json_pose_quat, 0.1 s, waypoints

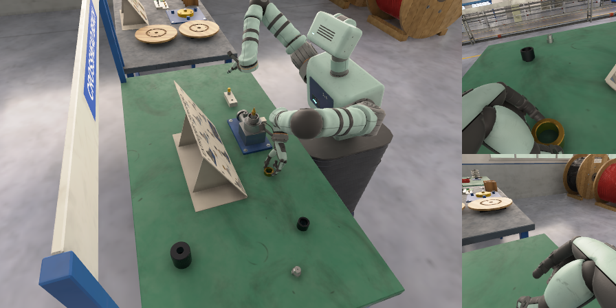R 404 -378 139, 50 -50 -71, -71 -70 0, 16, tips 12 19 104, 13 60 106, 5 36 62. L 425 184 18, 55 15 -82, 25 -97 0, 20, tips 13 -16 105, 13 -60 105, 5 -37 60. Base. Camera 799 834 849, -22 -67 -71, -95 30 1
{"right": {"position": [0.404, -0.378, 0.139], "rotation": [0.145, 0.853, -0.357, 0.352], "gripper": 0.016, "thumb": [0.012, 0.019, 0.104], "index": [0.013, 0.060, 0.106], "middle": [0.005, 0.036, 0.062]}, "left": {"position": [0.425, 0.184, 0.018], "rotation": [0.040, -0.947, -0.119, -0.296], "gripper": 0.020, "thumb": [0.013, -0.016, 0.105], "index": [0.013, -0.060, 0.105], "middle": [0.005, -0.037, 0.060]}, "base": [0.000, 0.000, 0.000]}

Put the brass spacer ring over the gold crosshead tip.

{"right": {"position": [0.404, -0.379, 0.139], "rotation": [0.145, 0.854, -0.357, 0.349], "gripper": 0.017, "index": [0.013, 0.059, 0.106]}, "left": {"position": [0.424, 0.183, 0.021], "gripper": 0.005, "thumb": [0.014, -0.029, 0.102], "index": [0.014, -0.047, 0.102], "middle": [0.005, -0.037, 0.057]}, "base": [0.000, 0.000, -0.001]}
